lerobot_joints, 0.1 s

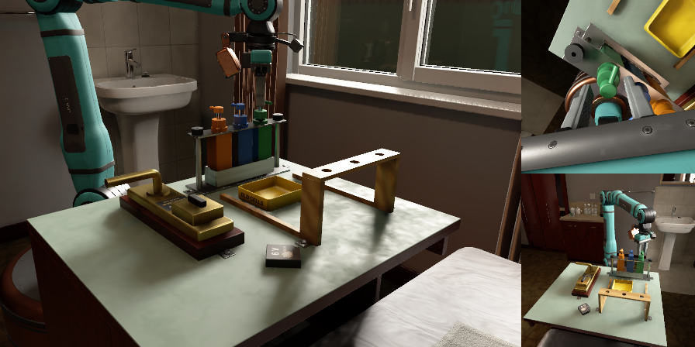R joints -33 -12 110 0 82 167, 453 255 193, -1 -1 -100, 72 -70 0, 43. Camera 1263 -513 386, -68 65 -33, 69 73 1
{"j1.pos": -33.1, "j2.pos": -12.2, "j3.pos": 110.3, "j4.pos": -0.1, "j5.pos": 82.2, "j6.pos": 167.3, "grip.pos": 39}

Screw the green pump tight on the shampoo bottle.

{"j1.pos": -33.1, "j2.pos": -12.3, "j3.pos": 108.8, "j4.pos": -0.3, "j5.pos": 83.8, "j6.pos": 139.9, "grip.pos": 39}
